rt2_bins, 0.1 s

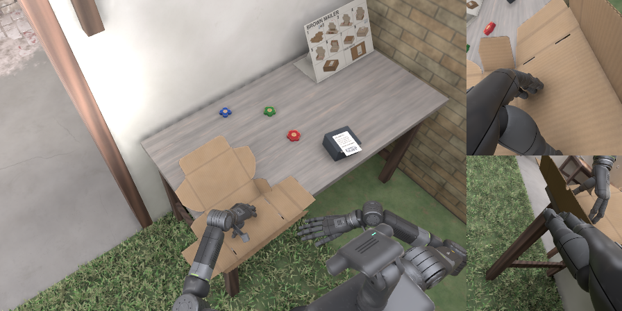R 326 -164 784, 11 21 -97, 41 88 23, 29, tips 56 104 74, 27 143 96, 4 153 102, -18 145 97, -40 123 85. L 527 75 795, 2 -3 -100, -32 95 -3, 96, tips 15 15 122, 21 -106 124, 5 -108 125, -13 -107 122, -28 -104 102. Base. Camera -30 385 2153, 52 -26 -81, -48 -87 -3

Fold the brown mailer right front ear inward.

0 128 126 128 128 128 129 177 128 128 128 128 128 128 128 128 128 128 128 128 128 128 128 128 128 128 128 128 128 14 128 127 129 128 128 128 128 128 128 128 128 128 128 128 128 128 128 128
